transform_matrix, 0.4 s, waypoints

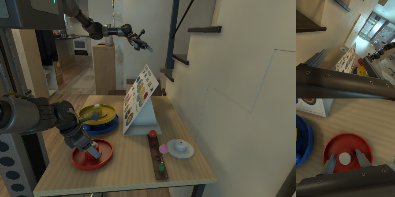R 313 -237 28, 39 23 -89, 51 -86 0, 61. L 554 331 362, 33 -92 -23, -89 -38 24, 110. Camera 439 -721 459, 14 91 -40, 99 -13 6
right matrix: 0.768 0.507 0.393 0.313 0.451 -0.862 0.230 -0.237 0.455 0.000 -0.890 0.028; gripper: 0.061
left matrix: 0.303 -0.895 0.328 0.554 -0.126 -0.378 -0.917 0.331 0.945 0.237 -0.227 0.362; gripper: 0.110

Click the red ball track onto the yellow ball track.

right matrix: 0.768 0.505 0.393 0.314 0.449 -0.863 0.230 -0.237 0.456 0.000 -0.890 0.027; gripper: 0.033
left matrix: 0.303 -0.895 0.328 0.553 -0.126 -0.378 -0.917 0.331 0.945 0.237 -0.227 0.362
